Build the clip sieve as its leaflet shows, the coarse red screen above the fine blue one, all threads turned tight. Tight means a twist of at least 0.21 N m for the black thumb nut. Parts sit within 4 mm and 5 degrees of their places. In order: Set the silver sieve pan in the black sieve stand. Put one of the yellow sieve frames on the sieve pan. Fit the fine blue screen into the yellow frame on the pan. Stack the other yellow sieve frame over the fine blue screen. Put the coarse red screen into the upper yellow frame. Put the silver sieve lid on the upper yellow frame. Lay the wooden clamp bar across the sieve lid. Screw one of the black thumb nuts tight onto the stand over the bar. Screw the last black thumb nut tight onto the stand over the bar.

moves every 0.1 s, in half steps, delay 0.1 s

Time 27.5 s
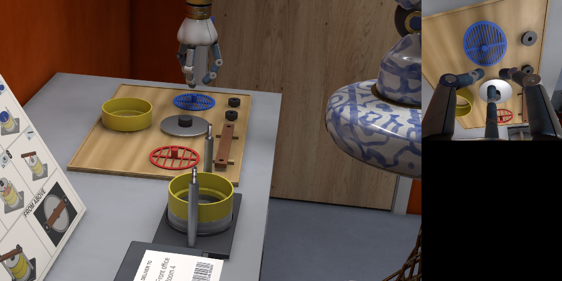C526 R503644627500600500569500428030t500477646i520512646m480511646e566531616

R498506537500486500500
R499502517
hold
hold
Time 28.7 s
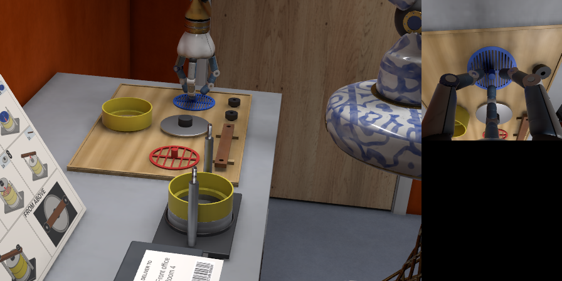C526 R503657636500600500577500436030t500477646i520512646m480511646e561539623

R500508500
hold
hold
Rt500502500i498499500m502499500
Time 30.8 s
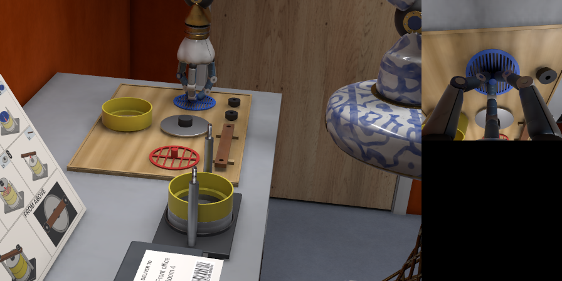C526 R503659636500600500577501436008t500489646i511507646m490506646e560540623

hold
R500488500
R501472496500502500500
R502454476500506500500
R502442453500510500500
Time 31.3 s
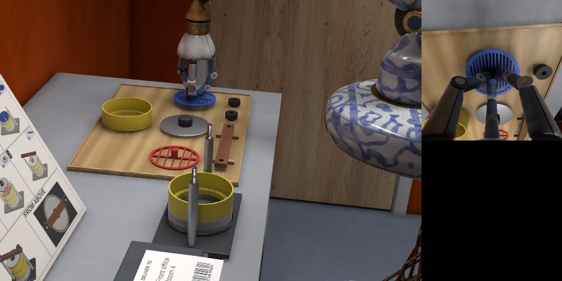C526 R503655635500600501576501435008t500489646i512507646m490506646e562538623

R503442430501516498500
R504448413501518498500
R504452406498520499500
R504452403498522499500
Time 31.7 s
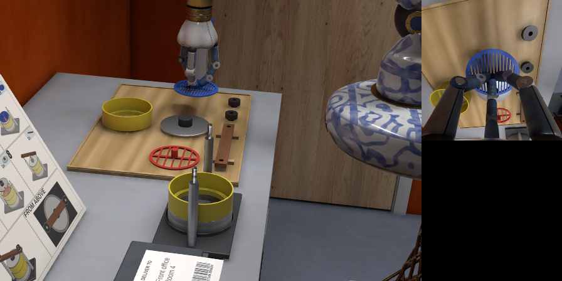C526 R503643619500600501568501426008t500489646i512507646m490506646e566529613

R504452406498522499500
R503452404498520499500
R504452406498520499500
R504452406500522500500
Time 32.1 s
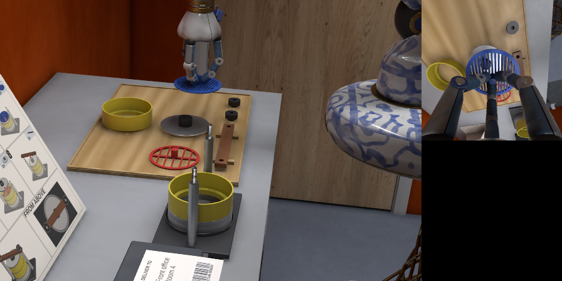C526 R504632597500600501555501416008t500489646i512507646m490506646e570523601

R504454403500522500500
R502458402498520499500
R502466402498520499500
R503472397500522500500
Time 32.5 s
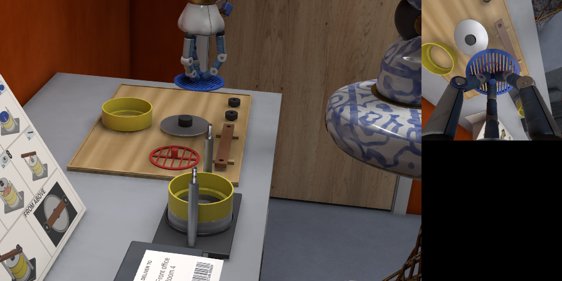C526 R504622576500600501540501408008t500489646i512507646m490506646e574520592

R503480394500522500500
R505488396498520499500e491508454
R503496394497520500500
R504500393499522502500
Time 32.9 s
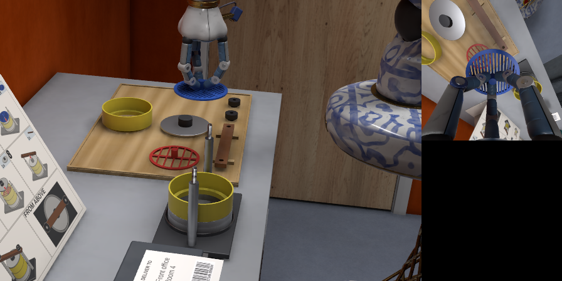C526 R505618553501600501525501403008t500489646i512507646m490506646e573521582

R504500393500522500500
R503500394498520499500
R503500394497520500500
R505500396499520502500
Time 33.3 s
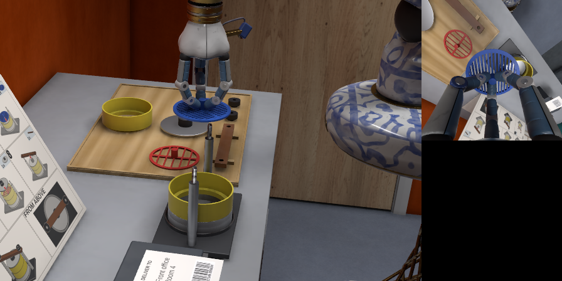C526 R506619529501600501509501400008t500489646i512507646m490506646e569525572

R504498403499520502500
R502498412497518500500
R501500439497512500500
R502500463500508500500
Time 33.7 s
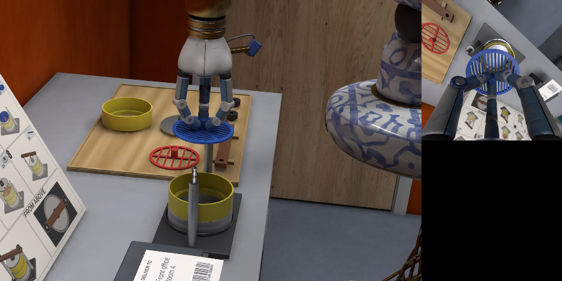C526 R506618508501600501495501400008t500489646i512507646m490506646e566532560

R500500484
R501500496
hold
hold
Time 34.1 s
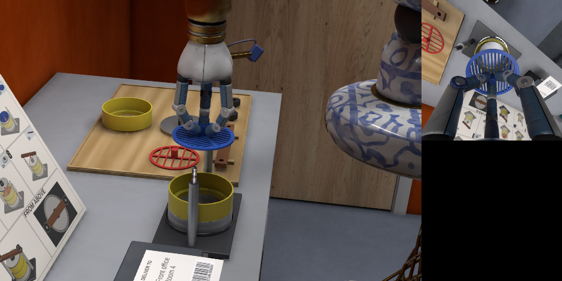C526 R507619505501600501492501400008t500489646i512507646m490506646e565534557

R499510502499500502500
R500526503
R499548504497500500500
R499568504
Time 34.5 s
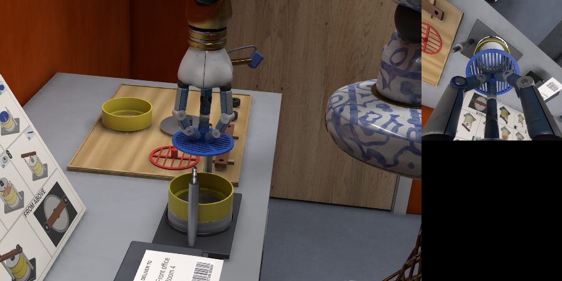C526 R507623505500600500492500400008t500489646i512507646m490506646e565534557

R500578503
R502576501
R500558500
R500540500
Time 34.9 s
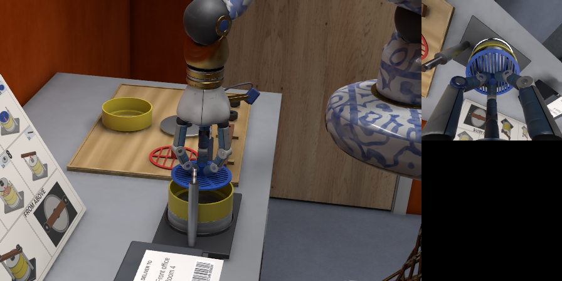C526 R506639506500600500492500400008t500489646i512507646m490506646e561539555

R502530501
R502526501
R500526500
R500526500
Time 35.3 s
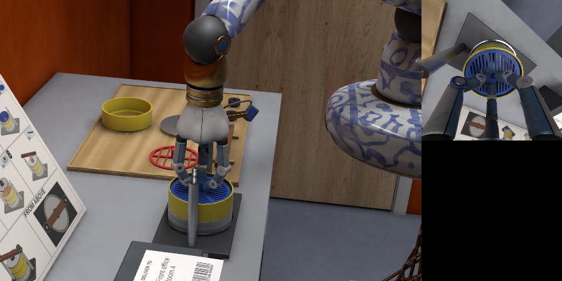C526 R506646506500600500492500400008t500489646i512507646m490506646e559542554

R500522500
R500518500
hold
R500502500
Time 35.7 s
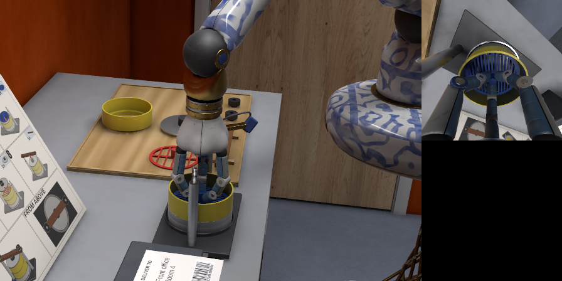C526 R507651506500600500492500400008t500489646i512507646m490506646e557545553

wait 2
Rt500506497i492494496m508496496
Rt500500499i499500500m501500500
Rt500499500i501500500m499500500
Rt500499500i501501500m499501500
Rt500498500i502501500m498501500
Rt500497500i502501500m498501500
Rt500493500i505503500m495503500
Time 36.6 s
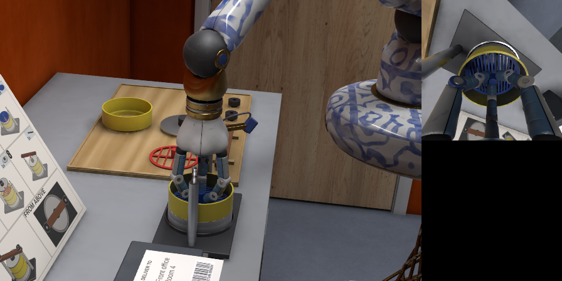C526 R507651506500600500492500400013t500487646i514509647m488507646e557545553

Ri504502500
Ri502501500
hold
R500500500500504500500
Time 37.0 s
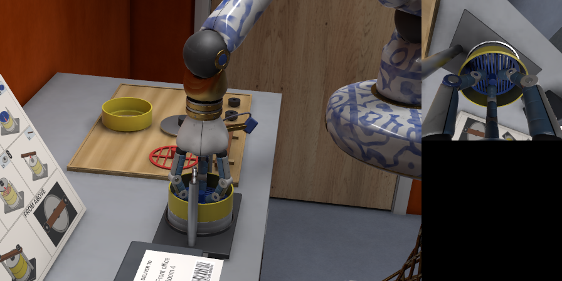C526 R507651506500600500492500400024t500480646i517511647m483510646e557545553

R500500500500512500500
R500500500500528500500
R500500500500546500500
R502500501500560500500
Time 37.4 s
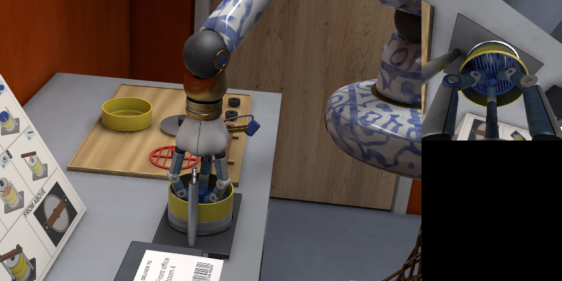C526 R506651506500600500477500403024t500480646i517510647m483510646e558545552

R503500500500572500500
R501500498500574500500
R501500498500568500500
R500500500500552500500
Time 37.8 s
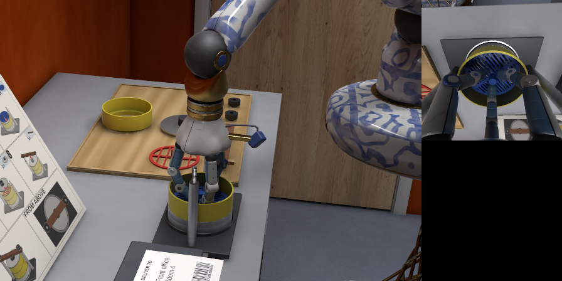C526 R507651505500600500431499428023t500480646i517510646m483510646e560544549

R500500503500536500500
R500500500500520500500t500504500i496497500m504498500
hold
R500500500t500504500
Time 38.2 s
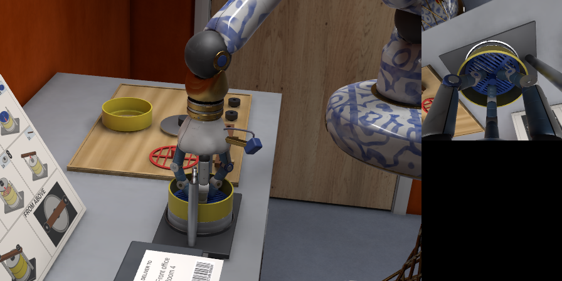C526 R507651505499600500416499446020t500482646i516509647m484509647e562544547

Rt500504500i496498500m504497500
Rt500504500i496498500m504497500
Rt500504500i496498500
Rt500501500i499500500m501500500
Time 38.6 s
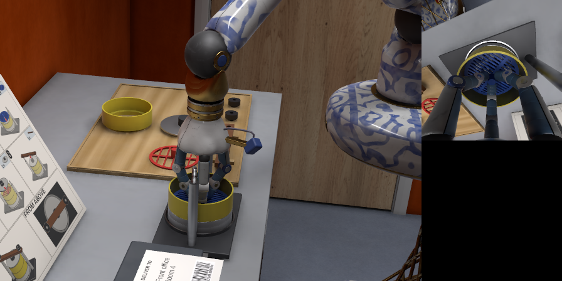C526 R507651505499600500416499446011t500486647i512507647m488507647e562544547

Rt500505497i493496496m507496496
Rt500509495i487493492m513493492
Rt500512493i483490489m516491489
R500500500500496500500i484491490
R500498500500490500500
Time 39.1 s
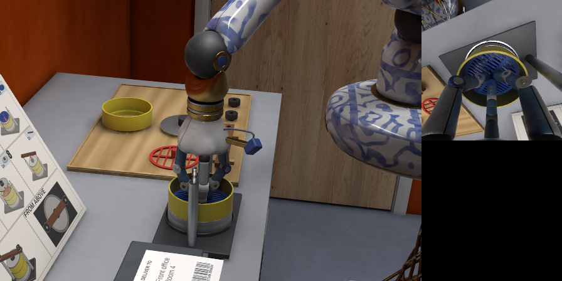C526 R507651505499600500416499446008t500488646i511506646m490506646e562544547

R500498500500480500500m515492491
R500500500500466500500
R499500502500454500500
R499500502500446500500
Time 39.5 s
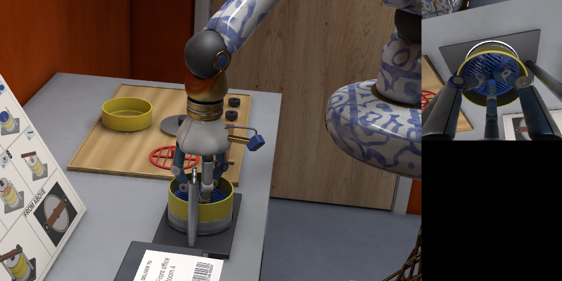C526 R507651505500600500428500430008t500488646i511506646m490506646e561544548

R499498502500440500500
R500498500500438500500
R499500502500442500500
R499500502500450500500
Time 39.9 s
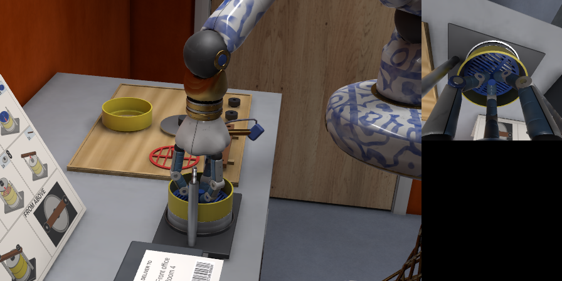C526 R507651506500600500466500406008t500488646i511506646m490506646e559545551

R500500500500462500500
R500498500499474502500
R500498500499486502500
hold
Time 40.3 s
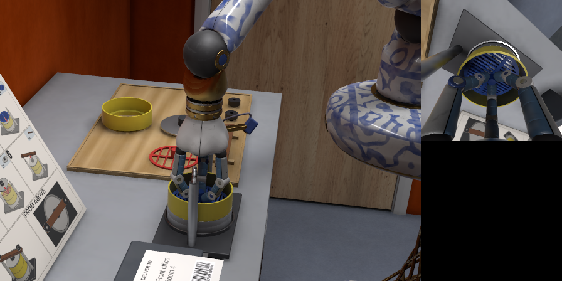C526 R506651506500600499492499400008t500488646i511506646m490506646e557545553

hold
Rt500508496i488493493m511494494
Rt500503499i496498498m504498498
Rt500499500i501500500m499500500
Rt500499500i501501500m499501500
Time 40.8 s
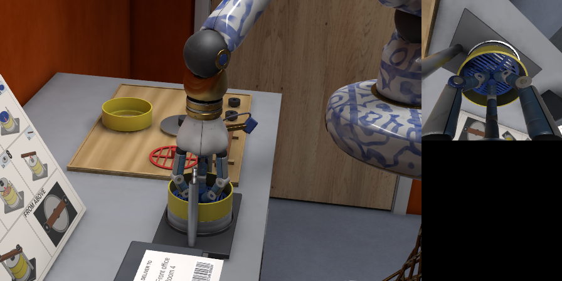C526 R506651506499600499492499400009t500487646i511506646m489506646e557545553

Rt500498500i501501500m499501500
Rt500498500i502501500m498501500
Rt500495500i505503500m495503500
Rt500495500i505503500m495503500
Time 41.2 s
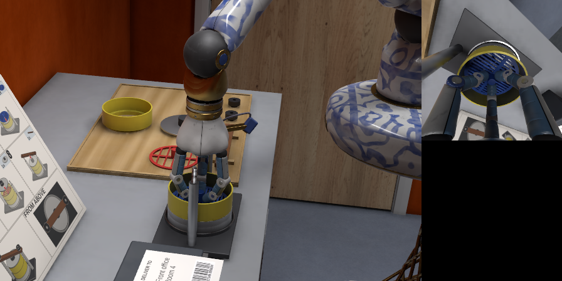C526 R506651506499600499492499400014t500485646i513507646m487507646e557545553

hold
Rt500498500
R502498501m499501500
R502486501e508492496
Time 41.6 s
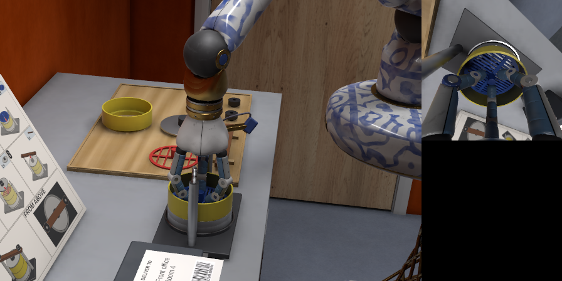C526 R506651506499600499492499400024t500480646i518510646m483510646e557545553

R500470500t500499500
R500442500
R498422506t500496500i503502500m497501500
R487424528501504498500t500491500i508505500m492504500
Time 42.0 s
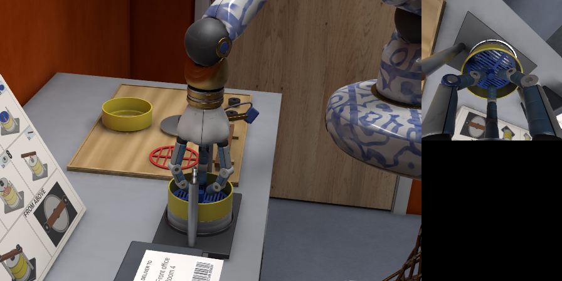C526 R506644506499600499492499400025t500479646i518510647m482511646e560541554

R475440557501510498500t500486500i512507500m488507500
R465468582501514498500t500483500i515509500m485509500
R459490595500516500500t500482500i516509500m483510500
R455500600500518500500t500482500i517510500m483510500
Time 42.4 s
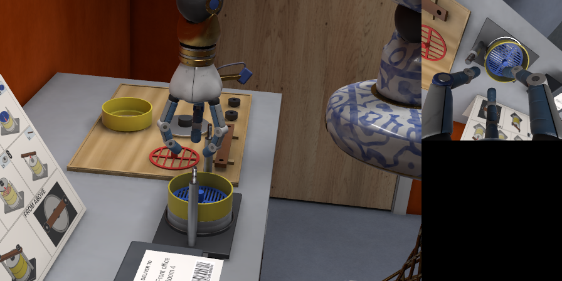C526 R502631517500600499486499401050t500466646i528516647m472516646e562535561

R454504602501518498500t500482500i517510500m483510500
R455508600501518498500t500482500i517510500m483510500
R457512601500518500500t500482500i517510500m483510500
R456516598502518501500t500485500i514508500m486508500
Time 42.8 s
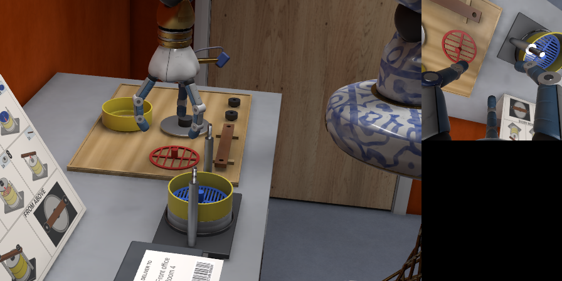C526 R492632539500600499472500404095t500444646i548528647m452528647e558534571

R456520598502518501500
R458522597500518500500
R458522600500518500500
R456522598502518501500
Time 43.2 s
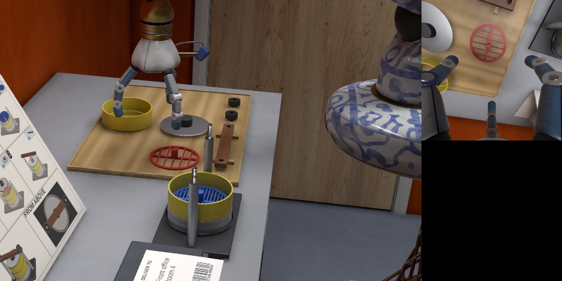C526 R482636561500600499460499409125t500429647i561535647m439535647e553538580

R458524597502518501500
R458524597500518500500
R458522597500518500500
R459522593502516501500
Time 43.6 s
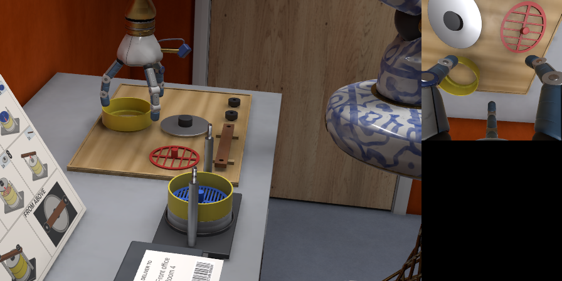C526 R473641583501600499447500415126t500429646i561535647m439536647e547545589

R465520582502514501500
R475514560502510501500
R485508534502506501500
R493502515
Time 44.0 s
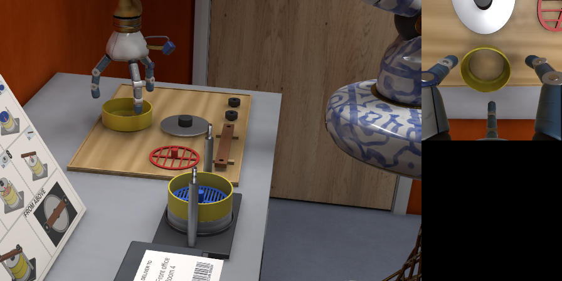C526 R466646601501600500439500421126t500429646i561535647m439536647e542555596

R496500505500502500500
R500500500
hold
hold
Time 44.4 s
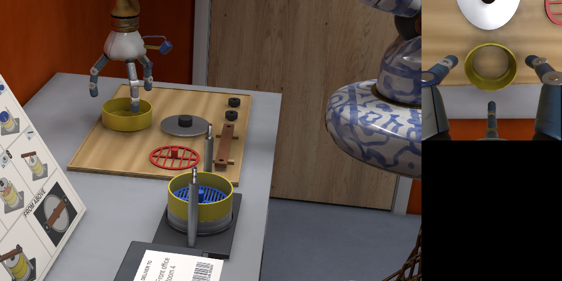C526 R465646603501600500437501422126t500429646i561535647m439536647e541557597

hold
R500510500
R503520500499500502500
R503534500
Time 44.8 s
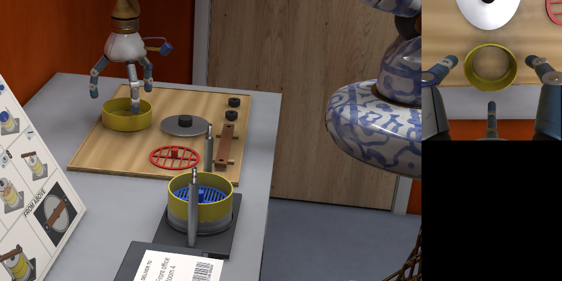C526 R465648602501600500437500422126t500429646i561535647m439536647e541557597

R502540501
R500536500
R500526500
R500512500502500501500
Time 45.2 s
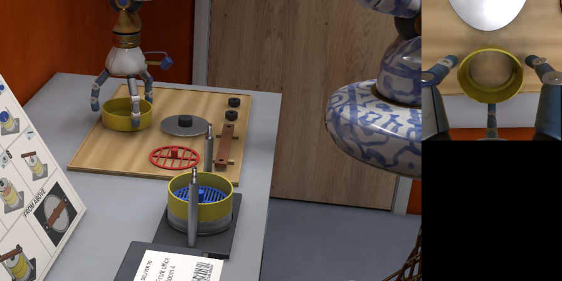C526 R465656603500600500437500422126t500429646i561535647m439536647e540560598

hold
hold
Rt500504500i499499500m502499500
Rt500510500i494496500m507496500
Rt500512500i491495500m510494500
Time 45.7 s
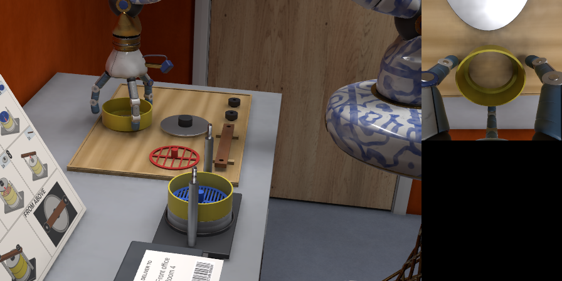C526 R465657603500600500437500422123t500431646i561535647m440535647e539560597

Rt500509500i491495500m509495500
Rt500498500i498499500m502499500
Rt500501501i495497501m506497501
Rt500505501i490494501m510494501
hold
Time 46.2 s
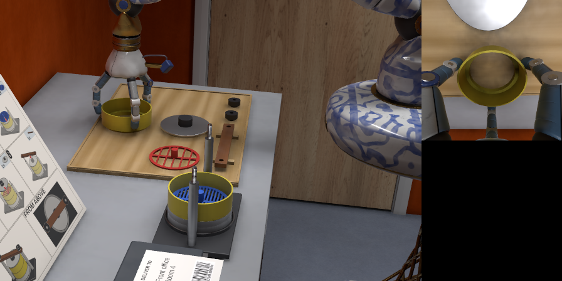C526 R465657603500600500437500422108t500438647i555531647m447531647e539560597

Rt500509500i487494500m513493500
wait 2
Ri488494500
hold
R500498500
R501488498
R501472496
R509452479
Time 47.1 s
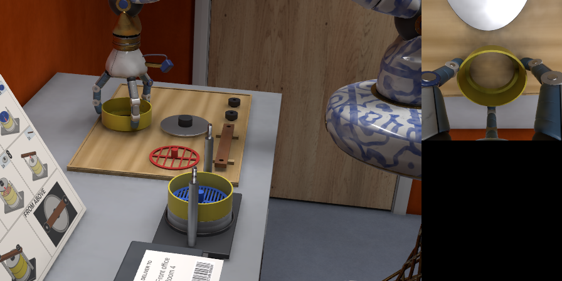C526 R465656603500600500437500422106t500439647i554530647m447530647e540560597

R517438460
R526434439
R533440424
R535442418
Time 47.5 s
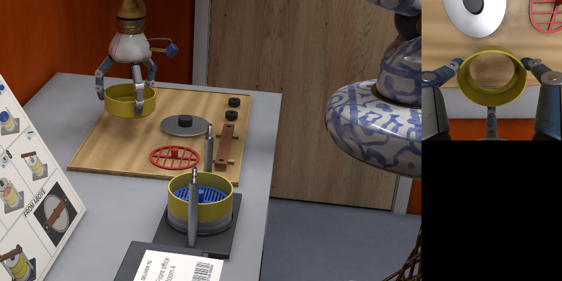C526 R469643594499600500437500422106t500439647i554530647m447530647e544549593

R537442416
R537444416
R537444416
R536444414
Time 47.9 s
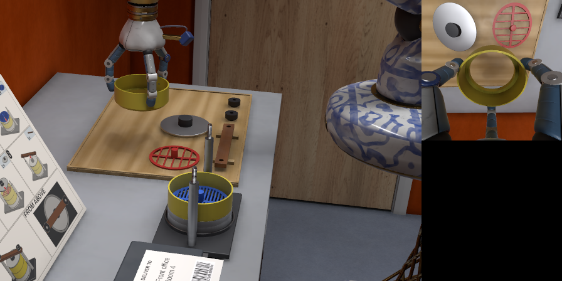C526 R476631576499600500437500422106t500439647i554530647m447530647e552538585

R536448414
R539456411m513495500
R539466411
R541476407
